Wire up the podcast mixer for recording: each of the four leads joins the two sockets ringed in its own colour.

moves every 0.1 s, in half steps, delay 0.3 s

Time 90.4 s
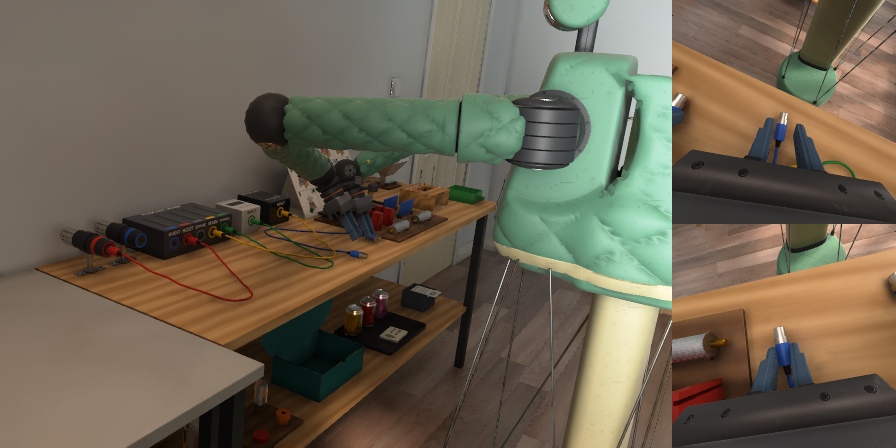C516 R542646737544586474450500413017e624543793 L529638695554582481467500406028e474541592

L500524496e507524516
L499512497
hold
hold
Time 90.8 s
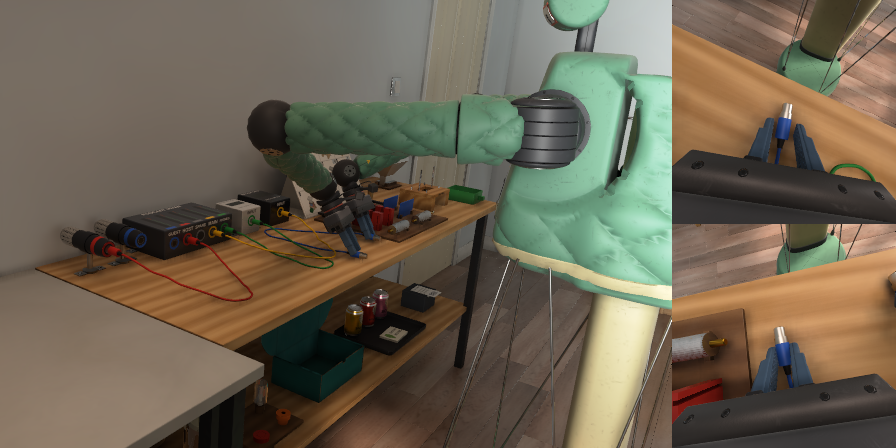C516 R542646737544586474450499413017e624543793 L528647695553583481467499406028e475545593

L503496499502500501471
hold
hold
hold
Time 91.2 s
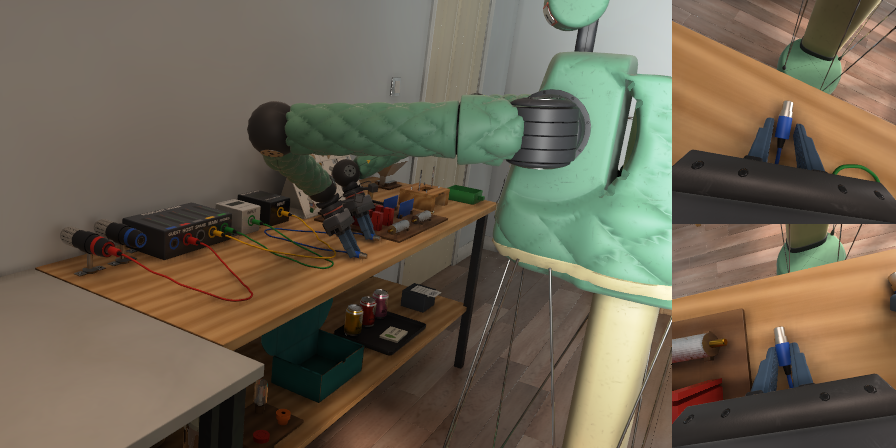C516 R542646737544586474450499413017e624543793 L528647695553583481467500406028e475545594

hold
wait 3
R501466496 L500466496
R501434492500504500500 L500434489500504500500
R503418475500518500500 L504418463501520503500e494456489
